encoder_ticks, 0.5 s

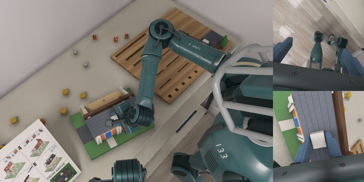R joints 99 24 -106 116 -119 95 49, 462 -104 142, 52 -29 -80, 53 -62 57, 33. L joints 102 52 -78 123 -72 104 -106, 349 187 261, 0 0 -100, 0 -100 0, 110. Torso joints 370. Base. Camera 295 368 1114, 10 -53 -84, -98 -18 0
3171,2316,844,3368,692,3129,2611,33,3209,2638,1162,3446,1233,3229,842,110,370,0,0,2048

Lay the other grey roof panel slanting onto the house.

3183,2313,859,3374,711,3143,2611,41,3209,2639,1163,3446,1233,3228,842,110,370,0,0,2048
